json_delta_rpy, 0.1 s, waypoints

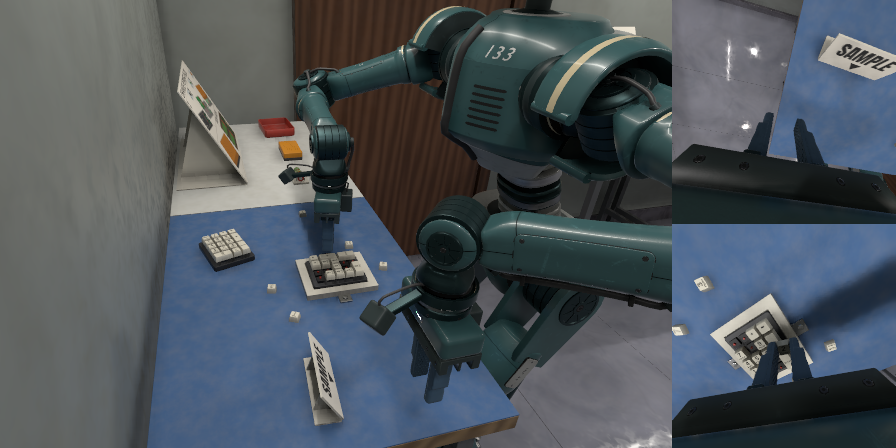R 348 -63 59, 0 0 -100, -30 -95 0, 17. L 323 343 107, 0 0 -100, 1 -100 0, 30. Base. Camera 536 677 540, -23 -84 -50, -97 25 3

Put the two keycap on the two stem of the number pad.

{"right": {"position": {"x": -18.4, "y": 38.1, "z": 0.0}, "rotation": {"roll": 0.0, "pitch": 0.0, "yaw": 13.5}, "grip": 0.10}, "left": {"position": {"x": 0.0, "y": -0.1, "z": -0.1}, "rotation": {"roll": 0.0, "pitch": 0.6, "yaw": 0.2}}, "base": {"forward": 0.3, "left": 0.4, "turn_left": 0.0}}
